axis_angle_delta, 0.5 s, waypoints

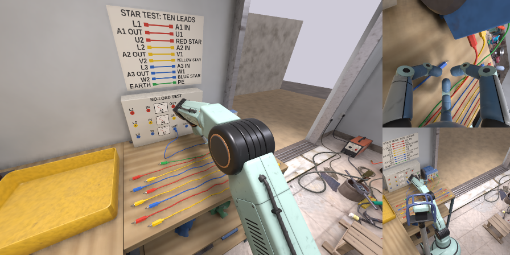R 597 -167 890, -1 -62 -79, -87 -38 31, 20, tips 0 -17 132, 16 9 133, -16 9 133. Base. Head -24 30. Camera 101 173 1307, 79 -35 -51, -41 -91 0

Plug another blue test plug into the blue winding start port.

position: 0.2 -1.6 -3.4; rotation: 0.02 0.03 -1.00 5.3; index: 0.0 0.0 0.0; middle: 0.0 0.0 0.0
base: 0.0 0.0 0.0
head: 0.1 0.0
